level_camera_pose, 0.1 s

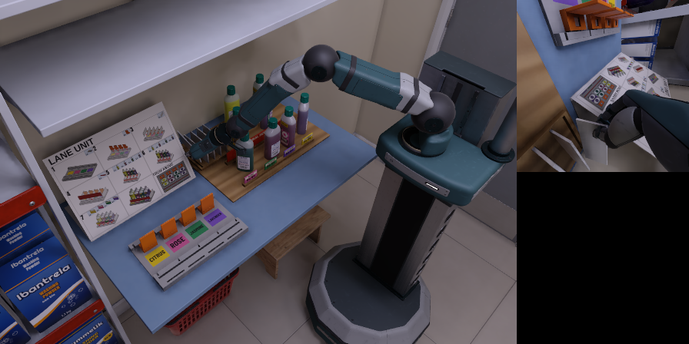R -215 1067 1112, -34 69 64, -81 13 -58, 0, tips 15 41 123, 21 52 125, 6 54 125. Base. Camera 2022, 1 72 69, 100 -1 0
R446767528466569564419513442000t500500500i500500500m500500500 B500500500

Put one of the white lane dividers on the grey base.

R449758526466569563419512442001t506539476i498474485m499485491
